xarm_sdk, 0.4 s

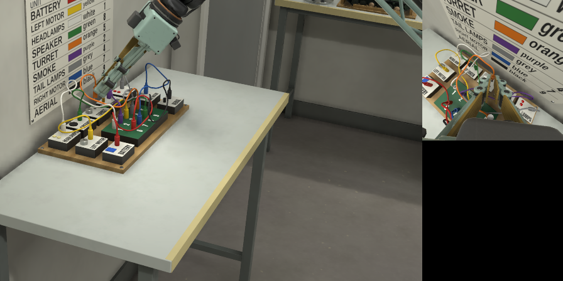R 1086 -329 880, 53 31 -79, 50 -87 0, 10. Camera 309 1178 1577, 27 -86 -44, -94 -34 8
arm.set_servo_cartesian([1085.9, -328.6, 879.9, -179.9, -37.8, 30.0])
arm.set_gripper_position(50)

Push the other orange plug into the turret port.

arm.set_servo_cartesian([1086.3, -328.6, 877.9, -179.9, -37.4, 30.0])
arm.set_gripper_position(0)
